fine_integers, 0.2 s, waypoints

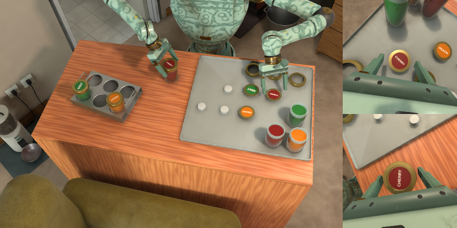R 495 -101 84, 15 49 -86, 96 -28 0, 93. L 520 371 48, 53 23 -82, 39 -92 -1, 83. Base. Camera 1493 249 1297, -51 -20 -84, -23 97 -9
49525,-10127,8355,-22113,-16577,-6062,9323,51980,37072,4760,-28257,-5666,-8898,8262,0,0,0

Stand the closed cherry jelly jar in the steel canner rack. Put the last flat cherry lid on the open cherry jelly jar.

49579,-10117,8303,-22113,-16587,-6060,9323,52249,37120,3101,-28263,-5651,-8921,8262,-10,-2,0
